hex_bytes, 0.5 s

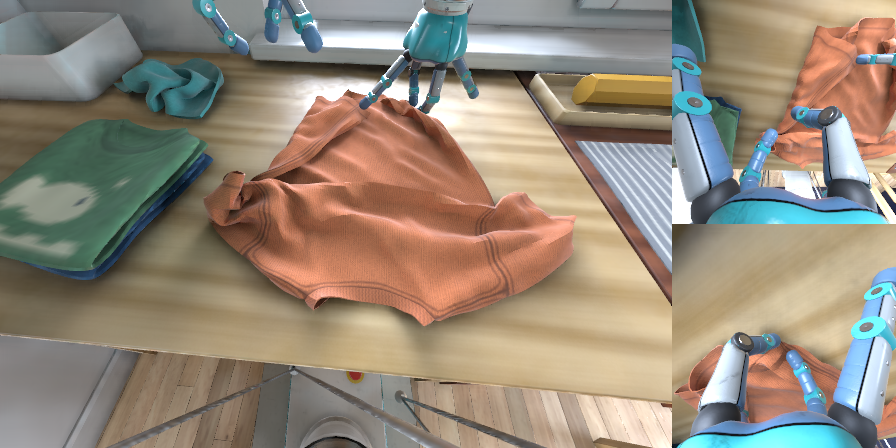R 138 227 396, 0 100 -2, 15 -2 -99, 14, tips 0 -15 122, 97 0 108, 0 13 121, -93 0 111. L -90 106 325, 5 100 -2, 68 -2 73, 26, tips 0 20 123, 96 0 108, 0 -20 123, -96 0 109. Base. Head 0 56. Camera 240, 0 83 56, 100 0 0

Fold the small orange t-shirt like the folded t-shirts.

8017FF7F6800800800FFF80091376A7A180084B80068C72086B800861800800800800800800CAB800800800800800800800800800800800800800800800800800
